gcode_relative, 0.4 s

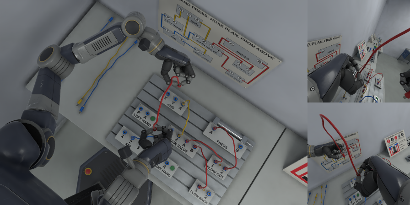R 378 48 421, 36 63 -69, 87 -50 -1, 2, tips 17 34 106, 18 58 108, 6 45 64, -10 43 57, -22 42 52. L 526 100 421, -39 -69 -61, -83 54 -9, 2, tips 18 -34 106, 19 -58 108, 6 -45 63, -11 -43 56, -22 -42 51. Base. Camera 319 -16 1237, 13 15 -98, 77 -64 0

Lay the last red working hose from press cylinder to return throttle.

T1 G91 G1 X0.4 Y-0.2 Z-0.1 A0.0 B0.0 C0.0 S0.0
T2 G91 G1 X0.4 Y-0.1 Z-0.1 A0.0 B0.0 C0.0 S0.0
M100 (base) 48.4 -46.5 -13.8
